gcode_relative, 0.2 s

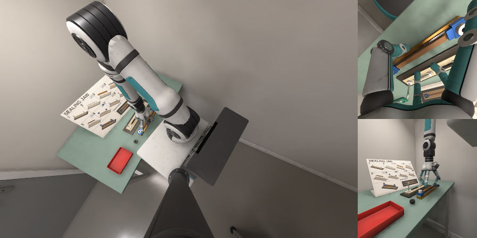R 375 12 75, 0 0 -100, 98 19 0, 66, tips 0 -41 147, 113 -37 129, 24 33 147, -24 33 146, -113 -37 129. Base. Camera -25 142 927, 21 -29 -93, -81 -59 0

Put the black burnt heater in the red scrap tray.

G91 G1 X0.0 Y0.0 Z0.0 A0.0 B0.0 C0.0 S98.9
M100 (thumb) 0.0 -22.5 4.2
M100 (middle) 12.4 17.7 4.3
M100 (ring) -12.9 17.9 4.1
